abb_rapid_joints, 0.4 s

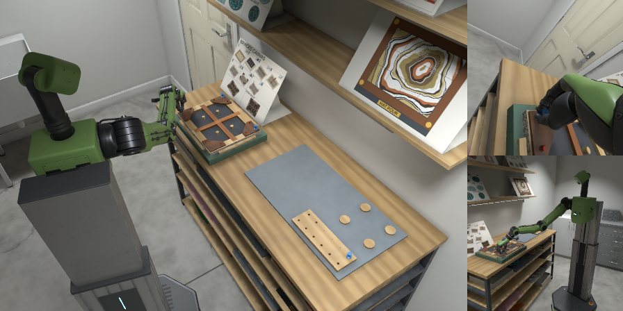R joints 44 17 48 -52 7, 707 -378 92, 5 -15 -99, 95 -29 9, 1, tips 15 38 124, 24 54 126, 6 54 125, -10 42 57. Torso joints 818. Base. Camera -918 -293 1294, 70 -15 -70, -26 -96 -6
MoveAbsJ [44.0,17.2,48.3,-52.3,7.4], vmax, fine, tool0;
g_MoveTo 0.7;
Set_thumb [15.2,38.0,124.4];
Set_index [24.0,53.9,125.6];
Set_middle [6.2,53.5,125.2];
Set_ring [-9.9,42.3,57.3];
Set_torso [817.7];
Set_base [0.0,0.0,0.0];

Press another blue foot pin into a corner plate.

MoveAbsJ [44.5,17.0,46.5,-51.1,7.2], vmax, fine, tool0;
g_MoveTo 0.0;
Set_thumb [15.7,46.5,121.7];
Set_index [23.3,49.6,123.7];
Set_middle [5.9,49.5,123.9];
Set_ring [-9.9,42.3,57.2];
